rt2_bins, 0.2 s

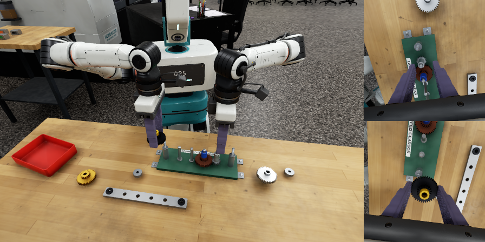R 426 -109 126, 0 1 -100, 96 -29 0, 55. L 477 87 114, 0 1 -100, 96 -29 0, 38. Base. Camera 923 -80 568, -79 8 -61, 12 99 -2

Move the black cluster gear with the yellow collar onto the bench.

0 124 96 116 128 128 128 165 116 105 123 128 128 128 179 128 128 128
